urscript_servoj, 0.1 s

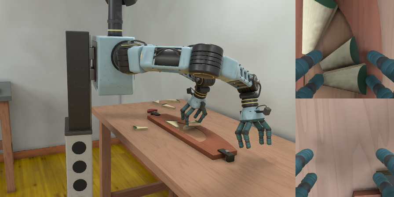R joints 98 55 -115 91 77 -80 -148, 515 -377 76, 5 -32 -95, -99 -12 -1, 80, tips 19 -48 131, 19 48 131, -19 48 131, -19 -48 131. L joints 82 -4 -99 71 -96 100 88, 423 -21 64, -7 35 -93, 98 20 -1, 56, tips 19 36 131, 19 -36 131, -19 -36 131, -19 37 131. Torso joints 723. Base. Camera -138 -1192 453, 27 94 -22, 96 -27 3
servoj([1.7034, 0.9586, -2.0072, 1.5929, 1.3431, -1.3997, -2.5777]) # right
rq_move(73) # right
set_thumb([0.019, -0.048, 0.131]) # right
set_index([0.019, 0.048, 0.131]) # right
set_middle([-0.019, 0.048, 0.131]) # right
set_ring([-0.019, -0.048, 0.131]) # right
servoj([1.4294, -0.0754, -1.7267, 1.2367, -1.6713, 1.7504, 1.5274]) # left
rq_move(127) # left
set_thumb([0.019, 0.036, 0.131]) # left
set_index([0.019, -0.036, 0.131]) # left
set_middle([-0.019, -0.036, 0.131]) # left
set_ring([-0.019, 0.037, 0.131]) # left
set_torso([0.723])
set_base([0.000, 0.000, 0.0000])

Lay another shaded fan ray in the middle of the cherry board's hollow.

servoj([1.7019, 0.9598, -2.0074, 1.5863, 1.3407, -1.3990, -2.5825]) # right
rq_move(74) # right
set_index([0.019, 0.047, 0.131]) # right
servoj([1.4246, -0.0935, -1.7329, 1.2092, -1.6837, 1.7343, 1.5057]) # left
rq_move(126) # left
set_middle([-0.019, -0.024, 0.129]) # left
set_ring([-0.019, 0.024, 0.129]) # left
set_base([0.000, 0.000, -0.0001])
